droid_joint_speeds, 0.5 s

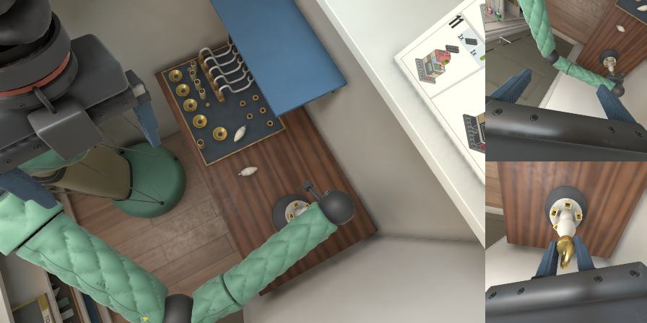R joints 54 45 -49 89 64 -102 78, 859 -378 325, 0 0 -100, 72 69 0, 27. L joints 124 2 -72 91 126 -88 43, 464 -317 933, -6 -28 -96, 83 51 -20, 110. Torso joints 921. Base. Camera 601 -399 1215, 5 24 -97, 99 -11 2

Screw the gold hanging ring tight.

[-0.08, -0.06, 0.14, 0.00, -0.09, -0.08, 1.18, 0.53, 0.00, 0.00, 0.00, 0.00, 0.00, 0.00, 0.00, 0.00, -0.002, 0.000, 0.000, 0.000]
